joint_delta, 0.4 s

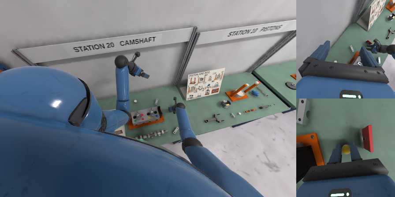R joints -23 23 50 8 -53 158, 574 21 35, 28 24 -93, 66 -75 0, 29. L joints 24 18 122 28 -107 152, 562 318 406, 61 -22 -76, -35 -94 0, 94. Torso joints 845. Base. Camera 91 31 936, 46 24 -85, 46 -89 0

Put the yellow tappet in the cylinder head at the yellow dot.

R507475573515463473472 L500500501500499500500 B500500500
